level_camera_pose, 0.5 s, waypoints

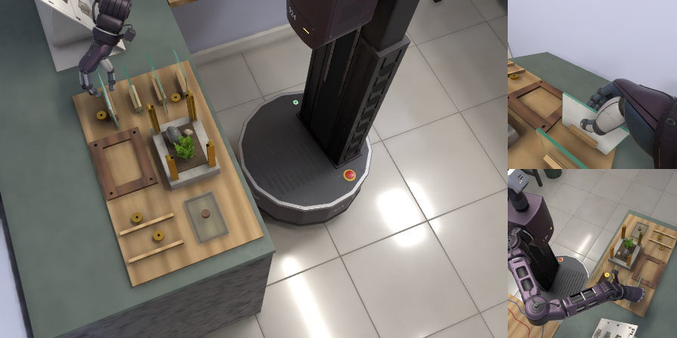R -337 1097 710, 19 88 -44, -84 -9 -53, 22, tips 13 22 104, 18 56 105, 3 57 106, -10 57 102, -23 59 92. Base. Camera 2066, 2 91 42, 100 -2 0
R416774427519588456416491447022t500500500i500500500m500500500r500500500l500500500 B500500500

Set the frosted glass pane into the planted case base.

R416774427519588456416491447007t500508500i500493500m500491499r500490500l500490500
